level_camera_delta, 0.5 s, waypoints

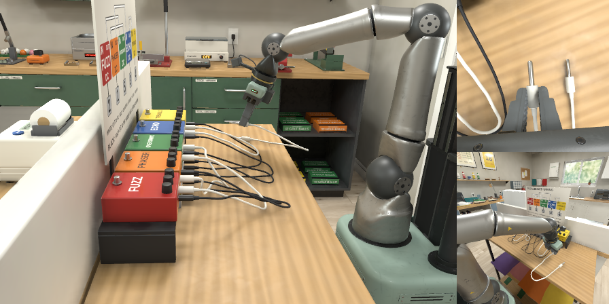R 56 327 1130, -33 94 9, 27 0 96, 13. Camera 409, 1 35 94, 100 -3 0

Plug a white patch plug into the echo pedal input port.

R455467408500480500487
